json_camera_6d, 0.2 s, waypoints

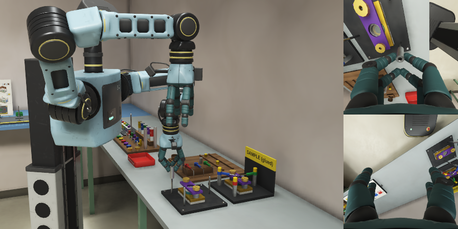R 23 3 911, -1 98 20, 16 -20 97, 112, tips 19 -66 131, 19 66 131, -19 66 131, -19 -66 131. L -3 191 1323, 0 95 30, -99 4 -13, 9, tips 19 11 131, 19 -14 131, -19 -7 129, -19 5 128. Base. Camera 566, 1 -98 -20
{"right": {"position": [0.023, 0.003, 0.911], "rotation": [-0.987, -0.040, 0.156, 0.160, -0.198, 0.967], "gripper": 0.112, "thumb": [0.019, -0.066, 0.131], "index": [0.019, 0.066, 0.131], "middle": [-0.019, 0.066, 0.131], "ring": [-0.019, -0.066, 0.131]}, "left": {"position": [-0.003, 0.191, 1.323], "rotation": [0.134, 0.294, -0.946, -0.991, 0.042, -0.128], "gripper": 0.009, "thumb": [0.019, 0.011, 0.131], "index": [0.019, -0.014, 0.131], "middle": [-0.019, -0.007, 0.129], "ring": [-0.019, 0.005, 0.128]}, "base": [0.000, 0.000, 0.000]}

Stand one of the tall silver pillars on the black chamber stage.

{"right": {"position": [0.023, 0.003, 0.912], "rotation": [-0.987, -0.039, 0.156, 0.160, -0.198, 0.967], "gripper": 0.112, "thumb": [0.019, -0.066, 0.131], "index": [0.019, 0.066, 0.131], "middle": [-0.019, 0.066, 0.131], "ring": [-0.019, -0.066, 0.131]}, "left": {"position": [-0.003, 0.230, 1.331], "rotation": [0.134, 0.297, -0.945, -0.991, 0.040, -0.128], "gripper": 0.000, "thumb": [0.019, 0.000, 0.126], "index": [0.019, 0.003, 0.123], "middle": [-0.019, 0.002, 0.125], "ring": [-0.019, -0.004, 0.124]}, "base": [0.000, 0.000, 0.000]}
